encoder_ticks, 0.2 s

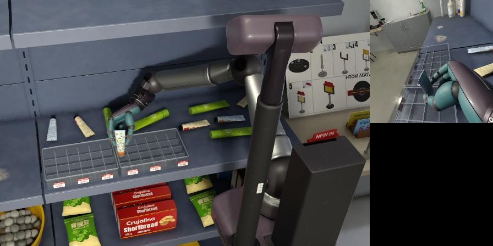R joints 1 63 48 70 19 65 -42, 440 384 917, -76 16 -63, 20 98 1, 13, tips 15 27 124, 15 65 125, 7 45 66, -10 42 59, -21 41 53. Torso joints 610. Base. Camera -769 577 1967, 74 -25 -62, -29 -96 4
2059,2770,2597,2848,2269,2791,1575,13,15,27,124,15,65,125,7,45,66,-10,42,59,-21,41,53,610,0,0,2048

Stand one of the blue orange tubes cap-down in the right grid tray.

2058,2771,2596,2847,2269,2790,1575,0,16,32,123,16,61,124,7,45,66,-10,42,59,-21,41,53,610,0,0,2048
